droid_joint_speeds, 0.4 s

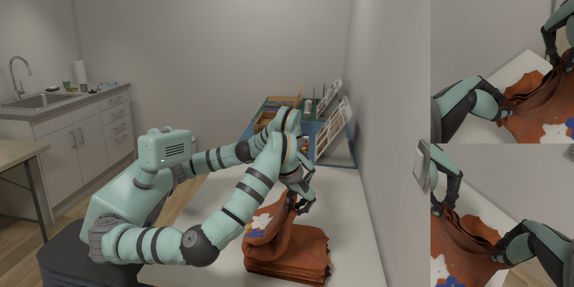R joints 124 43 -40 66 133 -142 110, 648 -81 215, -31 23 -92, 95 0 -32, 1, tips 12 26 106, 18 39 105, 4 41 105. L joints 126 39 -42 63 130 -140 110, 647 48 215, -31 -22 -93, -95 0 32, 0, tips 12 -29 105, 18 -42 105, 3 -40 106. Torso joints 46. Base. Camera 662 -855 690, -26 90 -35, 96 27 -3

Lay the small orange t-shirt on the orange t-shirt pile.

[-0.02, -0.06, 0.01, -0.12, -0.06, 0.01, -0.09, 1.00, 0.000, 0.000, 0.000, 0.000, 0.000, 0.000, 0.000, 0.000, 0.000, -0.02, -0.06, 0.01, -0.14, -0.03, 0.02, -0.09, 1.00, 0.000, 0.000, 0.000, 0.000, 0.001, -0.003, 0.000, 0.000, 0.000, 0.000, 0.000, 0.000, 0.000]
